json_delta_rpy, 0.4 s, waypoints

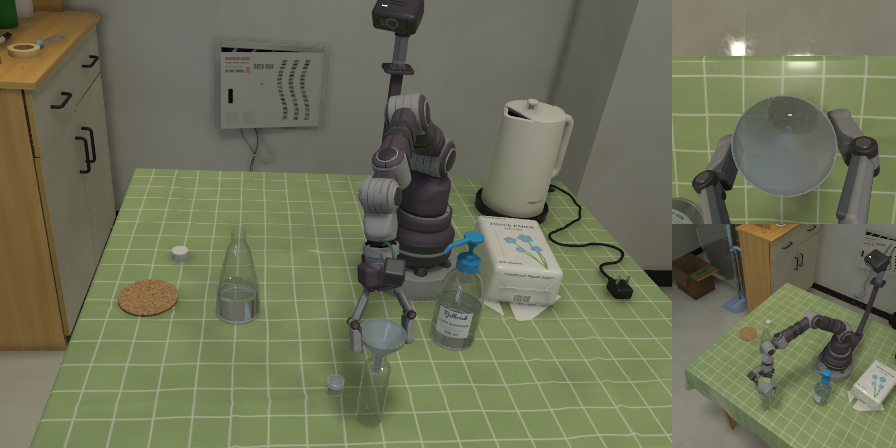R 137 356 149, -8 30 -95, 97 25 0, 60. Camera 310 964 680, -14 -85 -50, -99 11 9

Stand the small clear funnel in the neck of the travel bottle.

{"arm": {"position": {"x": 0.1, "y": 0.2, "z": -0.1}, "grip": 0.85}}
